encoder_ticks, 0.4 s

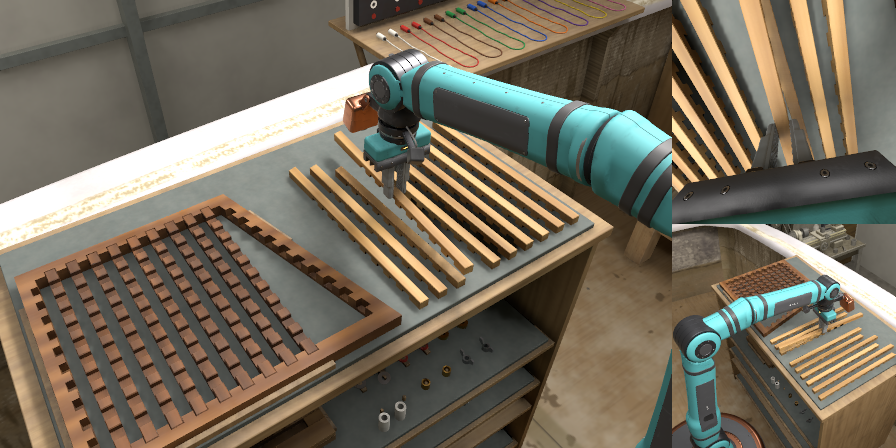R joints -18 3 97 0 80 8, 659 193 74, 0 0 -100, -17 99 0, 17. Camera -142 564 788, 70 -22 -67, -32 -95 -2
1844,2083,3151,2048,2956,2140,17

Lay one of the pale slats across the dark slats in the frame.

1741,2055,3158,2048,2977,2462,0
